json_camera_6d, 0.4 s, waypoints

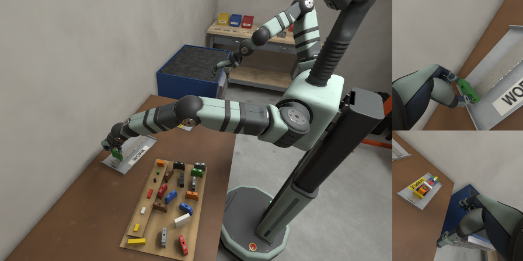R 129 -271 956, -5 74 68, -82 -42 40, 81, tips 13 -10 103, 18 89 104, 3 89 105, -11 90 102. L -364 95 819, -6 74 67, 89 34 -30, 25, tips 13 -13 104, 12 -62 105, 5 -38 53, -8 -36 47. Base. Camera 718, 5 -74 -68
{"right": {"position": [0.129, -0.271, 0.956], "rotation": [-0.576, 0.532, -0.620, -0.816, -0.420, 0.397], "gripper": 0.081, "thumb": [0.013, -0.010, 0.103], "index": [0.018, 0.089, 0.104], "middle": [0.003, 0.089, 0.105], "ring": [-0.011, 0.090, 0.102]}, "left": {"position": [-0.364, 0.095, 0.819], "rotation": [0.451, -0.582, 0.677, 0.890, 0.344, -0.298], "gripper": 0.025, "thumb": [0.013, -0.013, 0.104], "index": [0.012, -0.062, 0.105], "middle": [0.005, -0.038, 0.053], "ring": [-0.008, -0.036, 0.047]}, "base": [0.000, 0.000, 0.000]}

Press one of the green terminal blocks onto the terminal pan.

{"right": {"position": [0.128, -0.271, 0.956], "rotation": [-0.576, 0.532, -0.620, -0.816, -0.420, 0.398], "gripper": 0.081, "thumb": [0.013, -0.010, 0.103], "index": [0.018, 0.089, 0.104], "middle": [0.003, 0.089, 0.105], "ring": [-0.011, 0.090, 0.102]}, "left": {"position": [-0.369, 0.108, 0.815], "rotation": [0.446, -0.631, 0.635, 0.895, 0.332, -0.299], "gripper": 0.009, "thumb": [0.014, -0.027, 0.102], "index": [0.014, -0.049, 0.102], "middle": [0.005, -0.038, 0.053], "ring": [-0.008, -0.036, 0.047]}, "base": [0.000, 0.000, 0.000]}
